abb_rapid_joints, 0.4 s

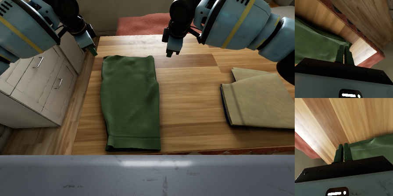R joints 116 21 -86 77 74 -81 -24, 646 -96 110, 29 5 -96, -95 16 -28, 6. L joints 105 33 -68 75 69 -89 -24, 661 235 105, 24 -5 -97, 86 48 19, 5. Torso joints 382. Base. Head 0 58. Camera 192 0 470, 53 0 -85, 0 -100 0
T_ROB_R: MoveAbsJ [115.5,21.2,-85.5,77.4,73.9,-80.7,-24.1], vmax, fine, tool0;
T_ROB_R: g_MoveTo 5.7;
T_ROB_L: MoveAbsJ [105.2,33.3,-67.7,75.5,68.9,-88.5,-23.9], vmax, fine, tool0;
T_ROB_L: g_MoveTo 5.2;
Set_torso [382.4];
Set_base [0.0,0.0,0.0];
Set_head [-0.1,57.9];

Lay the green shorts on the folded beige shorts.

T_ROB_R: MoveAbsJ [115.4,25.1,-82.1,82.7,82.8,-86.8,-29.3], vmax, fine, tool0;
T_ROB_R: g_MoveTo 7.9;
T_ROB_L: MoveAbsJ [104.5,38.7,-65.5,84.5,76.9,-95.0,-33.2], vmax, fine, tool0;
T_ROB_L: g_MoveTo 7.6;
Set_head [-0.1,57.8];
